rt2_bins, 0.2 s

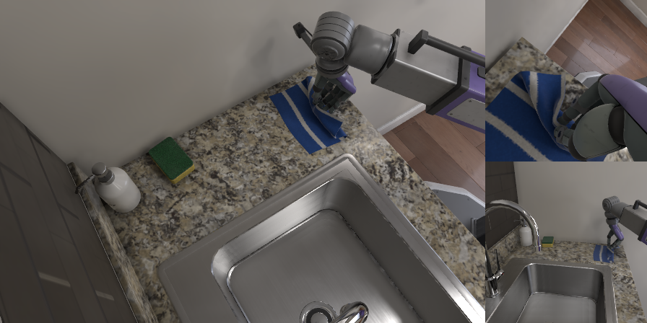R 610 -53 963, 31 29 -91, -67 -61 -42, 0, tips 17 48 121, 21 61 122, 3 51 124, -13 51 120, -28 53 107. Camera 634 484 1709, 13 -42 -90, -97 -23 -4

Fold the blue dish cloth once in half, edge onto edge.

0 135 134 120 123 133 128 255 128 128 128 128 128 128 128 128 128 128 128 128 128 128 128
